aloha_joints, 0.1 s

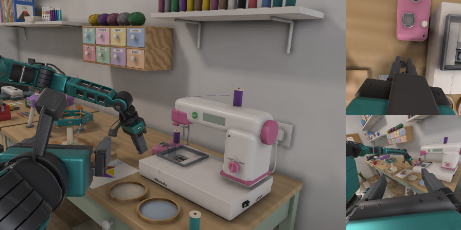R joints 24 20 0 107 -73 88 -48, 413 -98 305, -3 100 -7, 100 3 -2, 94. L joints 34 74 -48 86 -121 61 -128, 466 546 60, 32 24 -92, 61 -79 0, 19. Torso joints 178. Camera 556 -526 470, 2 97 -25, 100 -1 4
[0.591, 1.295, -0.833, 1.497, -2.118, 1.063, -2.228, 0.20, 0.423, 0.348, -0.001, 1.873, -1.268, 1.540, -0.843, 1.00, 0.178]

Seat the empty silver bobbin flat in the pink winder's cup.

[0.686, 1.258, -0.805, 1.406, -2.095, 1.136, -2.335, 0.15, 0.424, 0.348, -0.002, 1.871, -1.268, 1.540, -0.844, 1.00, 0.178]
